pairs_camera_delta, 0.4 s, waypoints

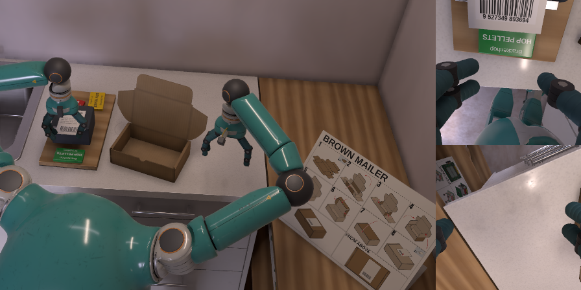R 25 30 1670, -10 72 68, -94 -29 18, 107, tips 0 -63 146, 12 61 146, -12 61 147. L -453 -34 1712, -9 72 69, 100 4 9, 55, tips 0 37 145, 12 -35 146, -12 -36 147. Base. Camera 2246, 9 -72 -69

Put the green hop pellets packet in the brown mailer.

R: position x=+0 y=+0 z=+1 grip=+1 thumb thumb_x=+0 thumb_y=+0 thumb_z=+0 index index_x=+0 index_y=+0 index_z=+0 middle middle_x=+0 middle_y=+0 middle_z=+0 | L: position x=-2 y=+6 z=+8 grip=+12 thumb thumb_x=+0 thumb_y=+9 thumb_z=+0 index index_x=+0 index_y=-9 index_z=+1 middle middle_x=+0 middle_y=-8 middle_z=+0 | base forward=+0 left=+0 turn_left=+0.0
